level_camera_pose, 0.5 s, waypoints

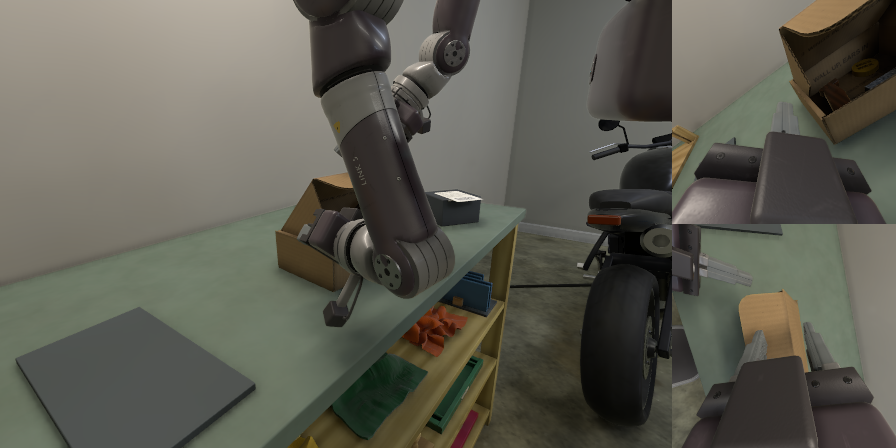R 30 68 605, -67 74 -5, -61 -51 60, 54. L -48 172 502, -55 16 82, 69 64 34, 0. Base. Camera 285, -1 30 96, 100 2 0
R508517401433574495439449560054 L488543376445516582569564534000 B500500500

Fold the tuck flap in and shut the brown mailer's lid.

R507517401433574495439448560055 L486545383461530587542590487000
